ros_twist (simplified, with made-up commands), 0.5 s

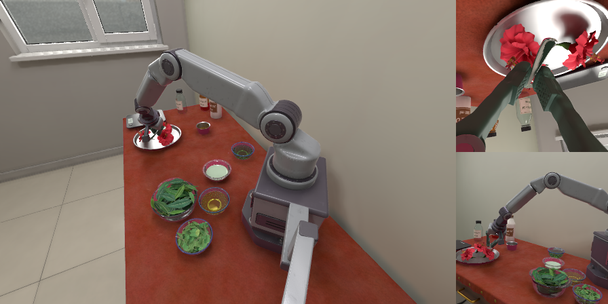R 589 -179 866, 32 -47 -82, 95 14 29, 5. Camera 30 380 1318, 28 -73 -62, -94 -35 0

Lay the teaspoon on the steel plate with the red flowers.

twist: {linear: {x: 0.038, y: 0.011, z: -0.015}, angular: {x: -0.04, y: 0.03, z: 0.25}}
gripper: {position: 0.002}
